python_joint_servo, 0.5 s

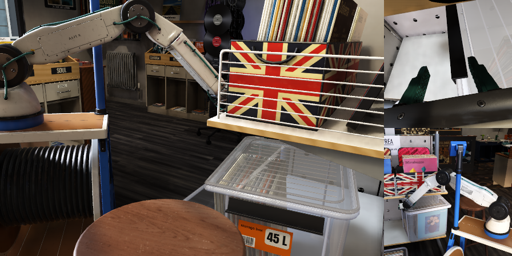R joints -95 63 72 81 -28 -54, 266 858 375, 41 71 -58, 84 -53 -5, 63. Camera 1333 303 726, -93 22 -28, 22 97 2
arm.servo_j([-1.654, 1.102, 1.265, 1.413, -0.494, -0.948])
arm.gripper.move(0.063)

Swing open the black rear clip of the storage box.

arm.servo_j([-1.671, 1.136, 1.182, 1.533, -0.480, -1.070])
